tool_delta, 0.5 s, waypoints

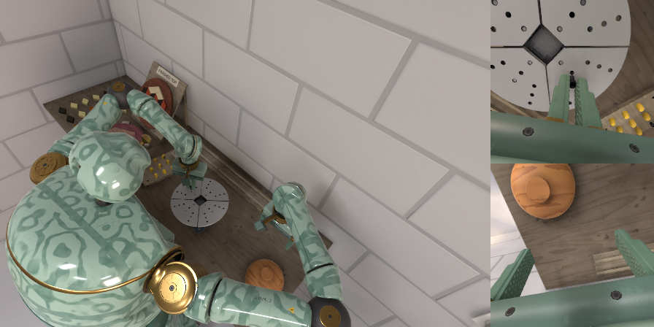R 180 800 411, 0 100 0, -72 0 69, 99. L -115 839 612, 0 100 0, -98 0 21, 9. Base. Camera 992, 8 75 66, 99 -10 0

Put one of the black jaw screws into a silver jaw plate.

R500500500 L499500511500500500492 B500500500
